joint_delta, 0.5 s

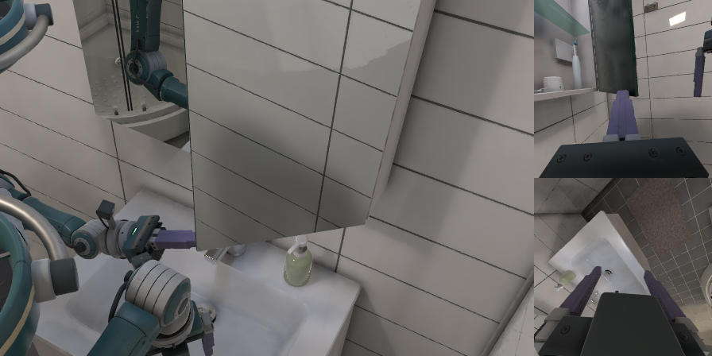R joints 83 51 -72 97 -89 93 -49, 375 -198 1185, 6 17 -98, -99 -7 -8, 80. L joints 15 15 -43 87 -138 -22 -22, 459 -6 1200, 80 -50 33, -53 -85 0, 0. Torso joints 757. Camera 341 -622 1957, 24 67 -70, 95 -29 5

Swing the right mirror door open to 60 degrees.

L603432399389498496545501
